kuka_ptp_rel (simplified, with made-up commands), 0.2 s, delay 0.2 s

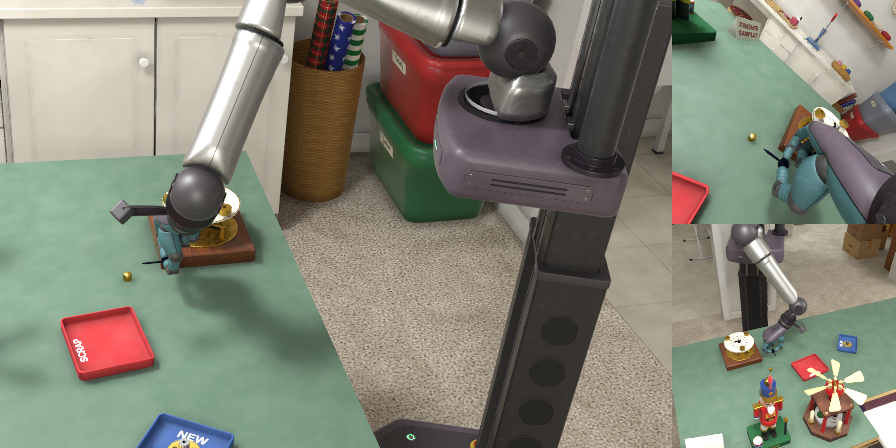R joints -5 78 36 83 89 -72 -30, 549 139 44, 1 -2 -100, 42 -91 3, 4, tips 18 33 106, 18 59 108, 6 44 64, -10 42 57, -22 41 52. Torso joints 847. Base. Camera 260 1416 977, 2 -84 -54, -99 -9 11

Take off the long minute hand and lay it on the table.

PTP_REL {A1 -0.35, A2 0.98, A3 -0.29, A4 -0.82, A5 -0.28, A6 0.30, A7 0.21}
GRIP(0.0)
